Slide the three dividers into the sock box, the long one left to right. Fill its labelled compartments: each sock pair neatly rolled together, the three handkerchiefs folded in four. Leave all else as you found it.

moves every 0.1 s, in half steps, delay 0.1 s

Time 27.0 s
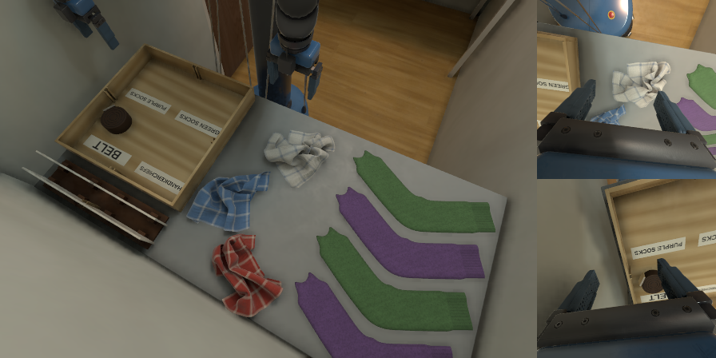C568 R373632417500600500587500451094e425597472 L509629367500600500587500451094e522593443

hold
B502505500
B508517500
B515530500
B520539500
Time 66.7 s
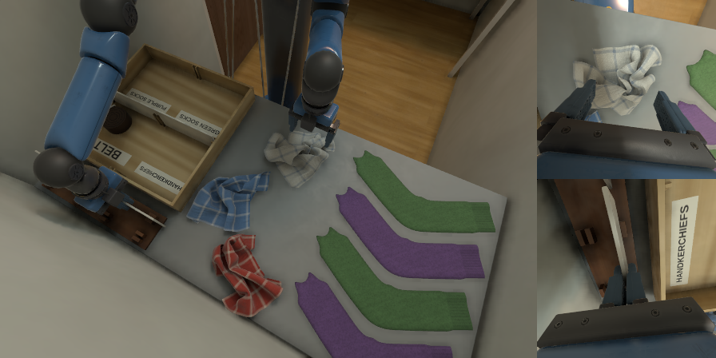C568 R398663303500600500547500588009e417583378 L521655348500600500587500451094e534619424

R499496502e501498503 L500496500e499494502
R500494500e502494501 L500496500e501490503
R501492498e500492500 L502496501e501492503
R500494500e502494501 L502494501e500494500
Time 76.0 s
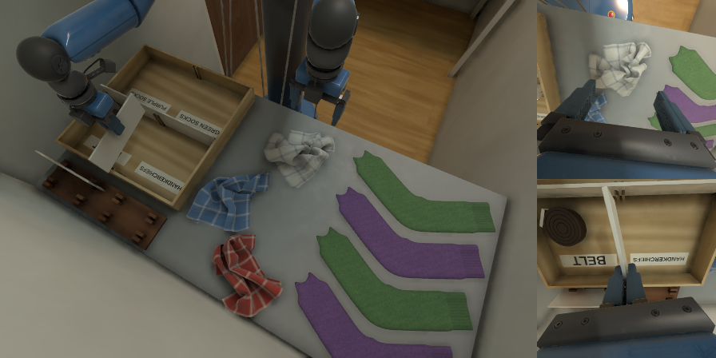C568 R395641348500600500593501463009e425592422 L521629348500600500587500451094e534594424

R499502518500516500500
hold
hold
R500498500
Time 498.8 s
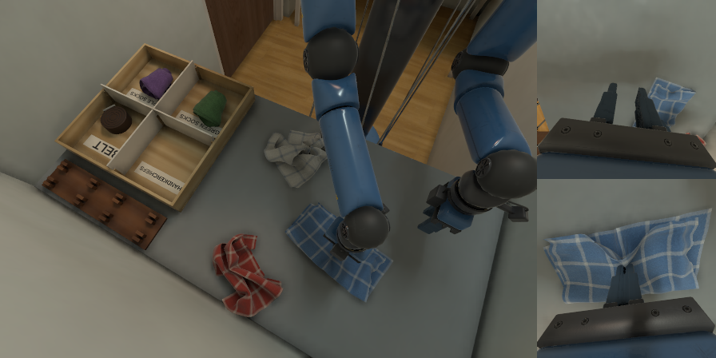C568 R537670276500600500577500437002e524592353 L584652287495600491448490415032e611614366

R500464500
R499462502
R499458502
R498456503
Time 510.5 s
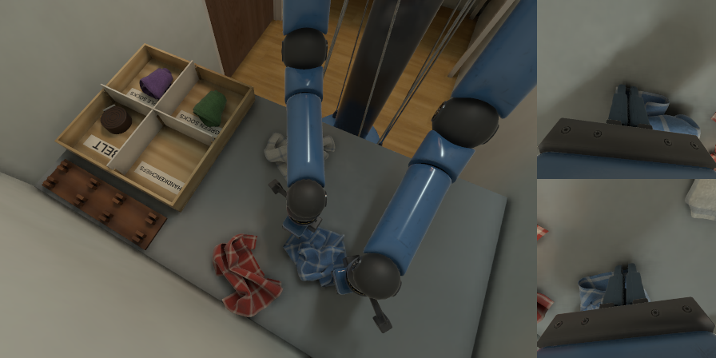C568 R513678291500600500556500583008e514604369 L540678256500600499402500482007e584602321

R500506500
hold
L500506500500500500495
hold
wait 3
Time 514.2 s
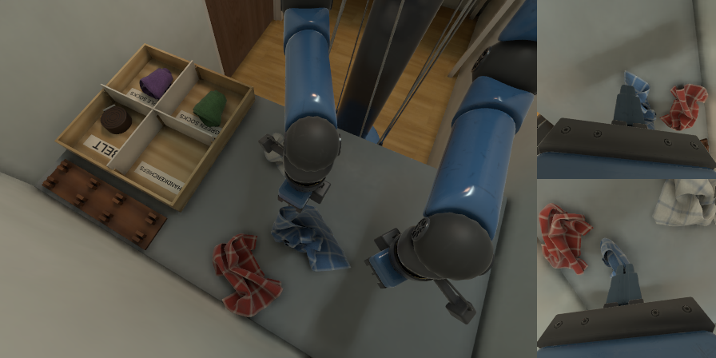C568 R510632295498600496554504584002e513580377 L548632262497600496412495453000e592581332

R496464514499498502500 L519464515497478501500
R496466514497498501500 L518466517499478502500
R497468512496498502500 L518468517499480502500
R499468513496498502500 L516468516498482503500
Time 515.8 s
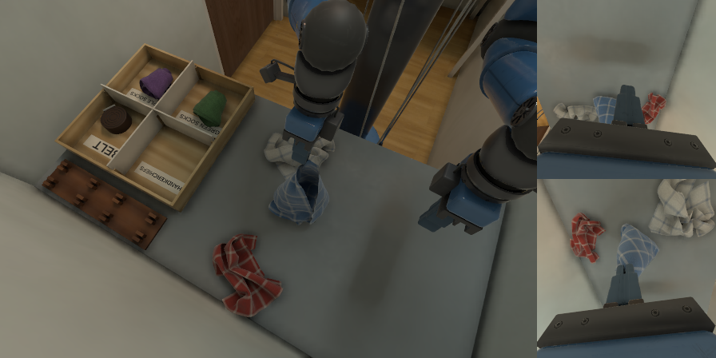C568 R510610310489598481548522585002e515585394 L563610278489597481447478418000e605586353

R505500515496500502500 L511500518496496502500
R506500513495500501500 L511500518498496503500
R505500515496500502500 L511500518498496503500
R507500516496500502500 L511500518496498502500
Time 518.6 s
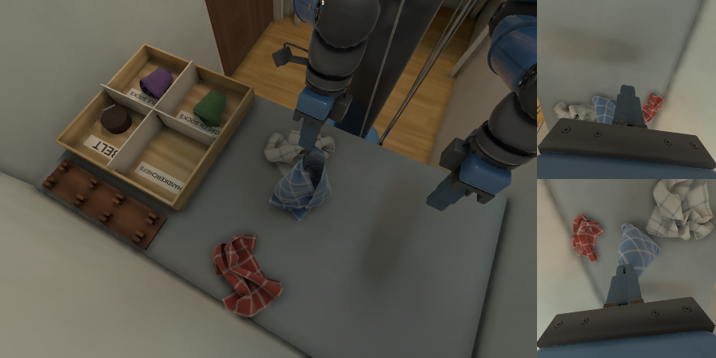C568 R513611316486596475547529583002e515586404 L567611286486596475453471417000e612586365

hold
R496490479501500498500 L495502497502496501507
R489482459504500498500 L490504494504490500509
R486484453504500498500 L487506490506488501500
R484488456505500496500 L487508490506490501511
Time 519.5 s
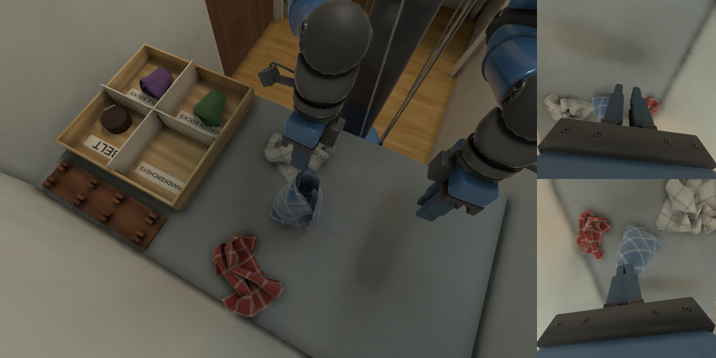C568 R508607303489597480548522585002e514583386 L563614283488597479464476410015e608587358

R487502486504500498500 L485510494505486499500
R486508492504500498500 L486512496507484500504
R480516498506500497500 L484514495507484500500
R475522504506500497500 L484516495507484500505
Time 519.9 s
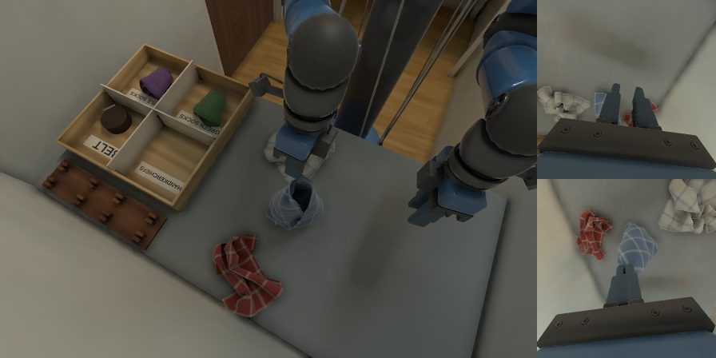C568 R505608300491598484549518585002e513582383 L560616282490598483475481405023e606586355

R470528508505500496500 L486518496507484500500
R468532511505500496500 L486516496507484500504
R470532512506500497500 L485516498507482500500
R470532512505500499500 L483518497507482500500
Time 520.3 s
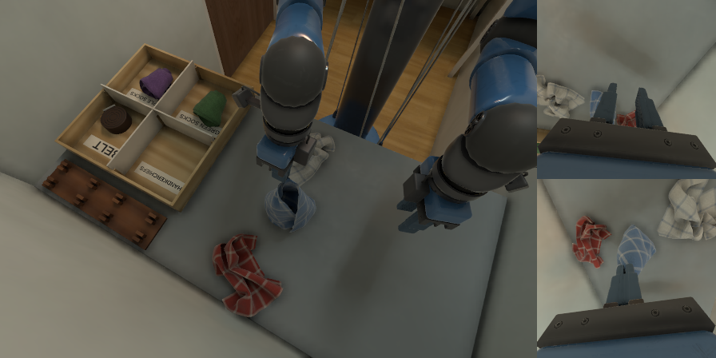C568 R499615302494599489549513586002e511582384 L557620281493599487486486402032e603586351

R470532512505500499500 L483518497505486499500
R470534512505500499500 L485516498505488499500
R469534514504500498500 L483516497505486499500
R468536516504500498500 L483516497503486499500
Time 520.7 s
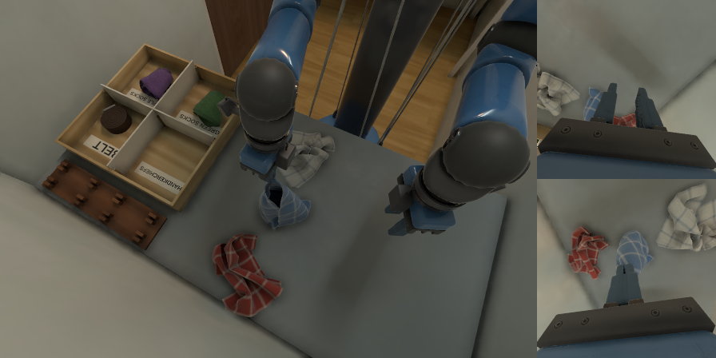C568 R492623304496600493549508587002e509583385 L553624280495599491498491400032e601586348

R465538517504500498500 L484518500503486499500
R465540517504500498500 L484518500505486499500
R467540518505500499500 L483516497505488499500
R467540518506500497500 L484516500503488499500
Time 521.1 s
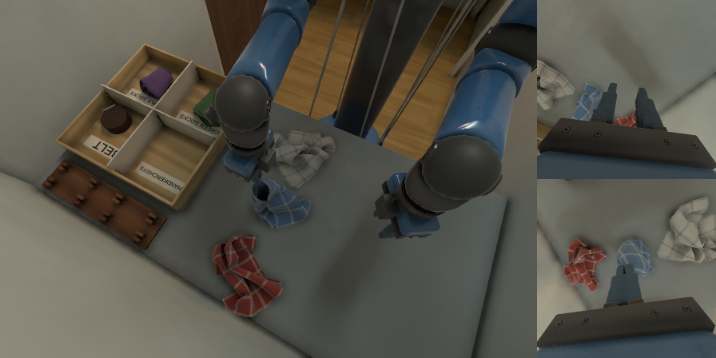C568 R484631308498600496549504587002e507583387 L549628280497600494509494401032e598585345

R467538518 L484518500503486499500
R471536518504500498500 L486518501504486500500
R474534517 L487516502504488500500
R472532516 L487518502503488499500
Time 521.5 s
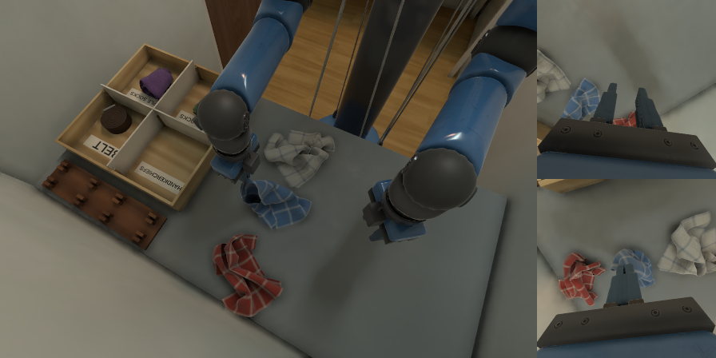C568 R477640312500600500549500587002e505583387 L546632280498600497519497402032e596585343

R472532516 L487518502501488498500
R475532515 L487518502500488500500
R476530514 L487518502500490500500
R475530515 L487518502503490499500
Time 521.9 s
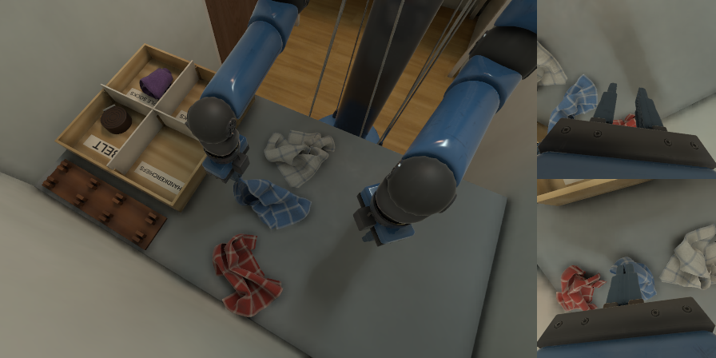C568 R471647315500600500549500587002e504583388 L543636280499600497527498404032e595584343

R476528514 L487516502502488501500
R476528514 L489518503500488500500
R476528514 L491518504501490498500
R476528514 L489516503502490501500
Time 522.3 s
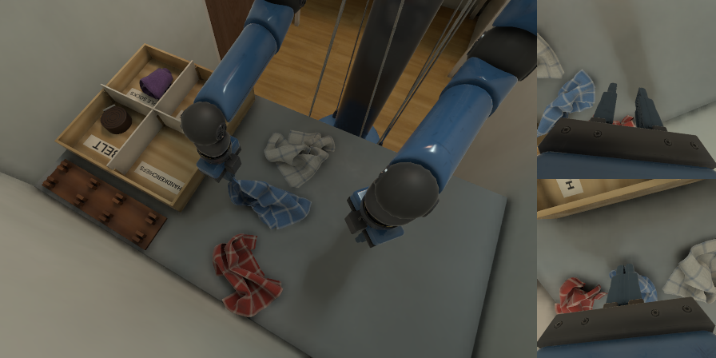C568 R466654318500600500549500587002e502583389 L540641281500600499535499406032e593584341

R479526513 L489518503502488501500
R480522511 L491518504501490498500
R489514507 L495510504500494500500
R496504502 L499502502
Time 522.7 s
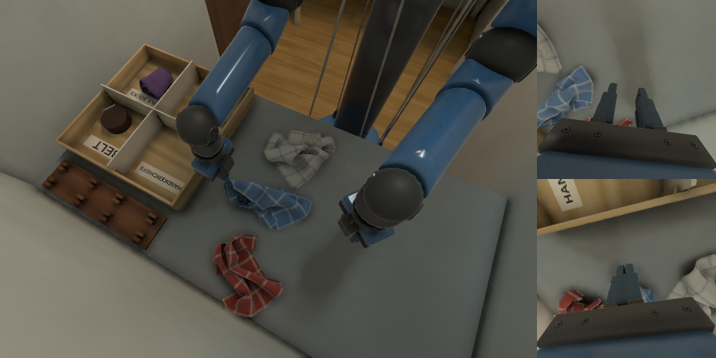C568 R461659321500600500549500587002e501583388 L538644281500600500542500409032e592583341

hold
hold
hold
hold
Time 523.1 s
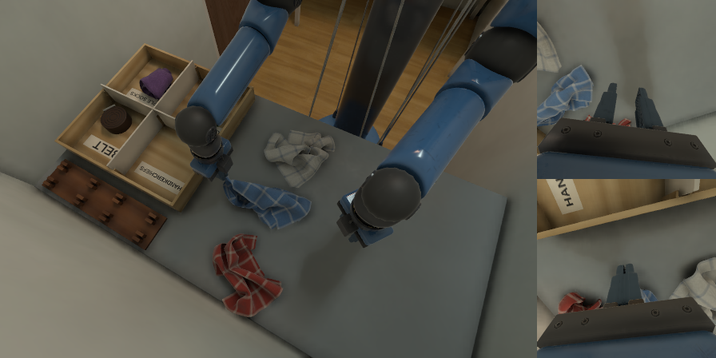C568 R461659321500600500549500587002e501583388 L538644282499600499543500410032e592583341

R500508500e500508500 L500508500e498508499
R500522500e500522500 L500524500e498522499
R500534500e500536500 L500536500e500536500
R500538500e500540500 L500536500e500540500
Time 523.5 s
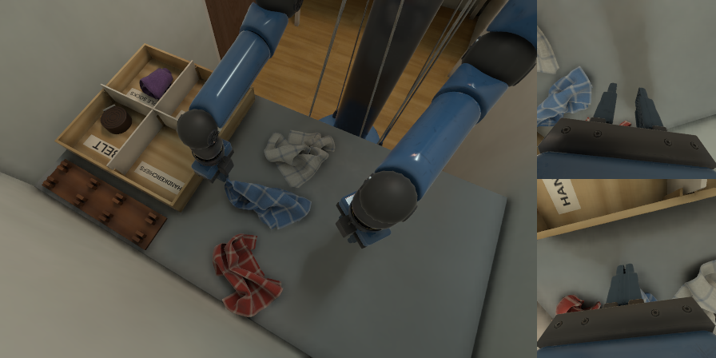C568 R461664321500600500549500587002e501587388 L538649282500600500543500410032e592588341

R500530500e500534500 L500528500e500534500
R500514500e500516500 L500514500e500516500
hold
hold
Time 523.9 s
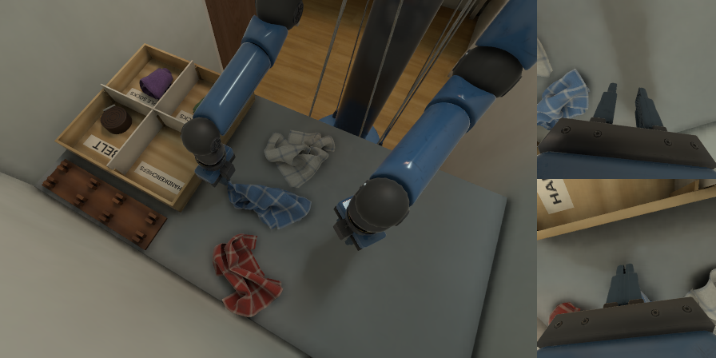C568 R461668321500600500549500587002e501591388 L538653281499600499543500410032e592592341

hold
hold
L499500502500502500500
L488504505500512500500
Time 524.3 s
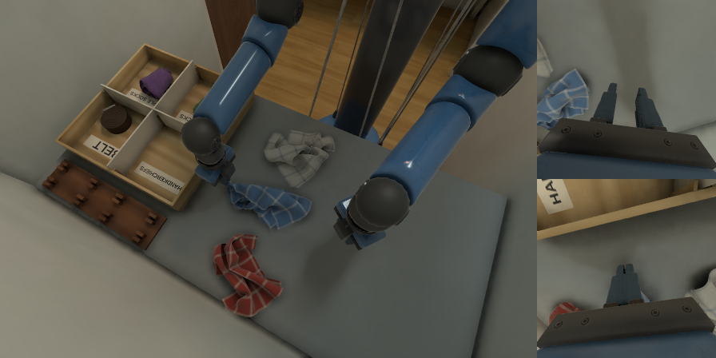C568 R461668321500600500549500587002e501591388 L538653282499600499542500409032e592592341

L477506508501524498500
L472508509500530500500
L472508509500530500500
L473508510500530500500
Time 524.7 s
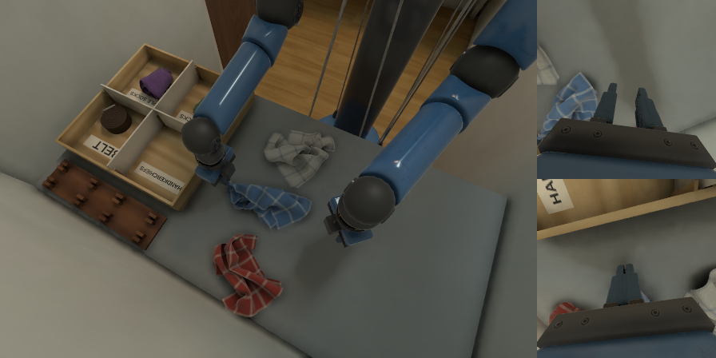C568 R461668321500600500549500587002e501591388 L532655283500600500523500403032e589591340

L474508508500530500500
L474508508500530500500
L474508508500530500500
L474510508500530500500
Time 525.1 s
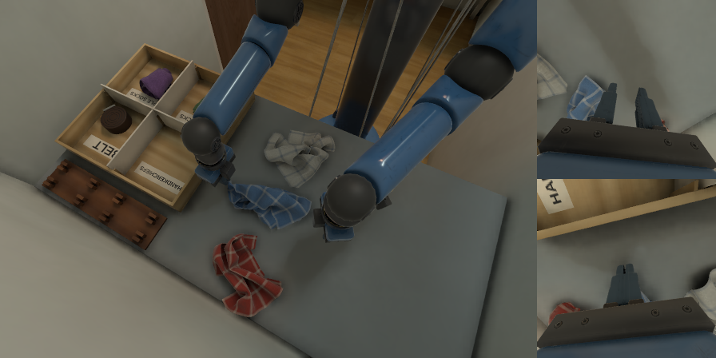C568 R461668321500600500549500587002e501591388 L527657285500600500500500400032e586590338

L475510507500530500500
L477510508500530500500
L477510508500530500500
L477508508500530500500
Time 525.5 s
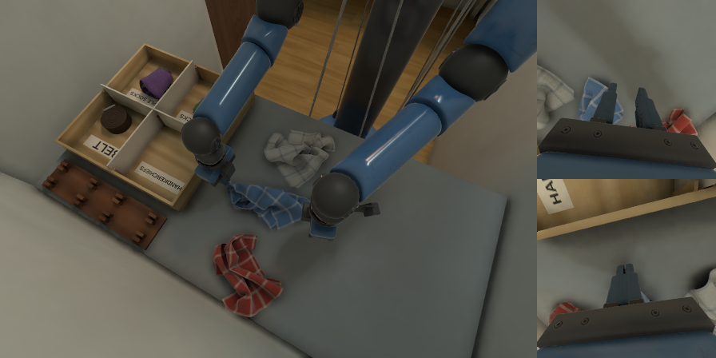C568 R461668321500600500549500587002e501591388 L521660287501600500477500403032e582589337

L477508508500530500500
L480510507502530501500
L480510507502528501500
L480510507500528500500
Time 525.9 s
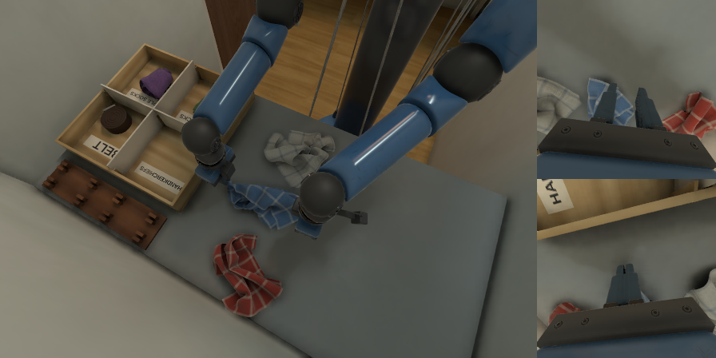C568 R461668321500600500549500587002e501591388 L517662288500600500455501410032e579587336

L479510509500526500500
L477510508499526502500
L477510508499526502500
L477512508500526500500
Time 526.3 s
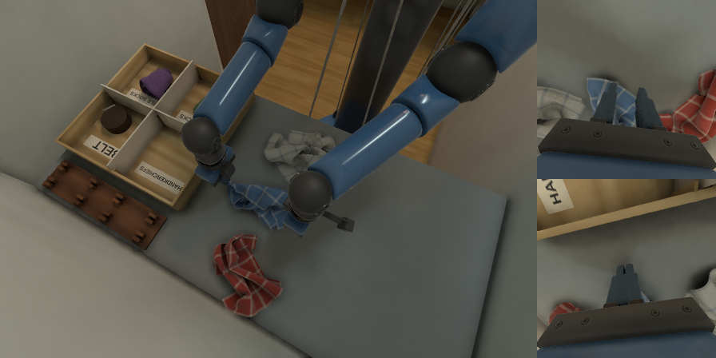C568 R461668321500600500549500587002e501591388 L512664290500600500438500421032e575585335

L478510506500526500500
L480510507500526500500
L481512505500526500500
L484512504500526500500
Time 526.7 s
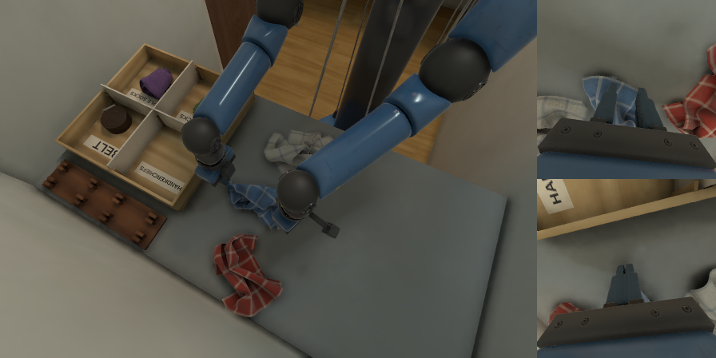C568 R461668321500600500549500587002e501591388 L507667291501600500424501436032e570583333

L488512505500526500500
L491514504500526500500
L495514501500524500500
L497514501499514502500
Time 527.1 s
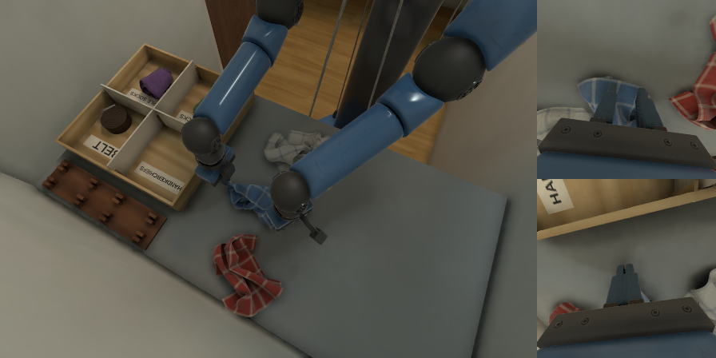C568 R461668321500600500549500587002e501591388 L505670292501600500412501452032e566580332

L499516502
L502518501
L500518500500500500500
L500520500
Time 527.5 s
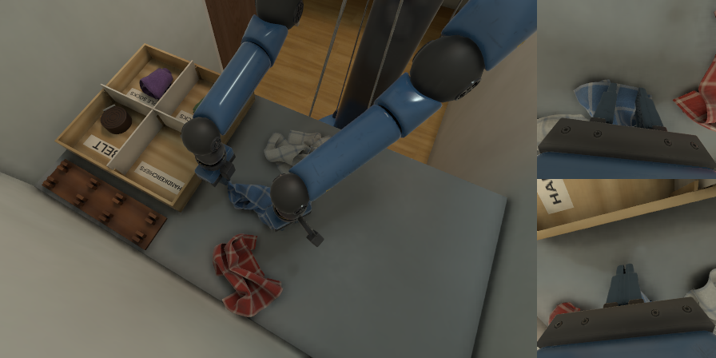C568 R461668321500600500549500587002e501591388 L505674292500600500412500453032e565579331

L500518500
L500510500
hold
hold
